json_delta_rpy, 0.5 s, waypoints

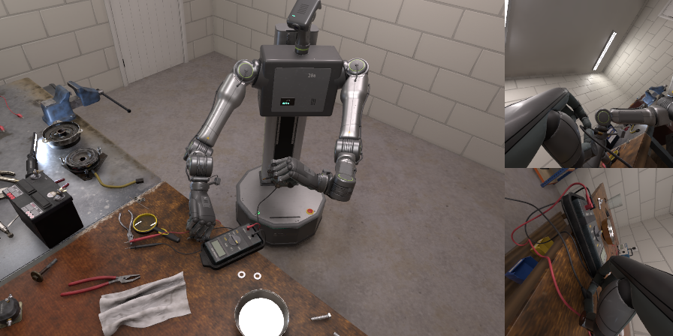R 824 -464 886, 31 -48 -82, 85 53 1, 2, tips 21 41 128, 22 67 129, 8 54 75, -12 51 67, -26 50 61. L 709 -205 1052, -10 -87 -48, 19 46 -87, 0, tips 21 -44 128, 22 -63 130, 8 -54 74, -12 -51 67, -26 -50 60. Camera 1544 -342 1843, -74 7 -66, 6 100 4

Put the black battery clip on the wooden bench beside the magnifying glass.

{"right": {"position": {"x": 0.0, "y": 0.0, "z": -8.0}, "rotation": {"roll": -0.4, "pitch": 0.6, "yaw": -0.1}, "grip": 0.03, "thumb": {"thumb_x": 0.2, "thumb_y": -0.9, "thumb_z": 0.1}, "index": {"index_x": -0.3, "index_y": 0.8, "index_z": 0.1}, "middle": {"middle_x": 0.0, "middle_y": 0.4, "middle_z": -0.4}, "ring": {"ring_x": 0.1, "ring_y": 0.5, "ring_z": -0.5}, "little": {"little_x": 0.3, "little_y": 0.0, "little_z": -0.5}}, "left": {"position": {"x": 0.6, "y": 0.1, "z": -1.0}, "thumb": {"thumb_x": 0.9, "thumb_y": -9.8, "thumb_z": -4.8}, "index": {"index_x": 1.8, "index_y": 9.5, "index_z": -5.4}, "middle": {"middle_x": 0.0, "middle_y": 0.8, "middle_z": 0.6}, "ring": {"ring_x": -0.1, "ring_y": -0.3, "ring_z": -0.1}, "little": {"little_x": 0.5, "little_y": 0.0, "little_z": -0.1}}}
